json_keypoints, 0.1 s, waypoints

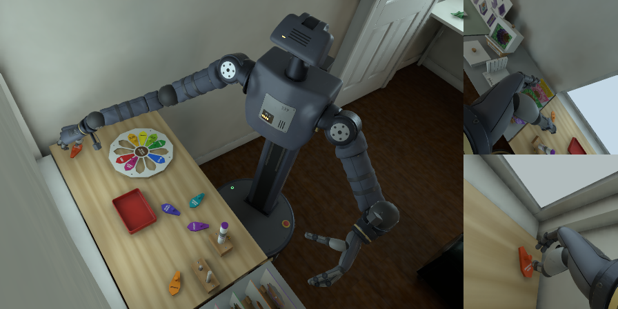R 521 -722 59, -10 -37 -93, 87 -48 10, 26, tips 15 26 124, 24 67 125, 6 67 126, -10 40 66, -22 39 59. L 520 348 447, 42 -79 -45, -73 -59 35, 96, tips 15 12 123, 21 -106 124, 4 -106 125, -13 -107 122, -28 -104 102. Base. Camera 992 291 1317, -56 -28 -78, -57 81 12
{"right": {"points": [533.0, -678.0, 170.1, 501.3, -710.8, 56.8, 541.1, -733.0, 61.4], "thumb": [15.2, 26.3, 124.2], "index": [23.8, 67.0, 125.5], "middle": [6.1, 67.2, 125.6], "ring": [-10.1, 40.4, 65.8], "little": [-21.6, 39.4, 59.1]}, "left": {"points": [469.1, 442.8, 501.1, 477.5, 314.1, 467.3, 562.1, 382.6, 426.9], "thumb": [15.0, 12.0, 123.1], "index": [21.1, -105.6, 124.2], "middle": [4.0, -106.2, 125.3], "ring": [-12.6, -106.9, 121.5], "little": [-28.2, -104.4, 102.2]}, "base": [0.0, 0.0, 0.000]}

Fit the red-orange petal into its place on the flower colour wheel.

{"right": {"points": [531.3, -678.9, 159.3, 499.9, -711.5, 45.9, 539.1, -733.5, 50.4], "thumb": [15.3, 26.4, 124.2], "index": [23.7, 66.1, 125.4], "middle": [6.1, 65.4, 125.5], "ring": [-10.1, 40.5, 66.0], "little": [-21.3, 39.5, 59.1]}, "left": {"points": [469.9, 443.1, 500.0, 478.3, 314.4, 466.3, 562.8, 382.8, 425.8]}}
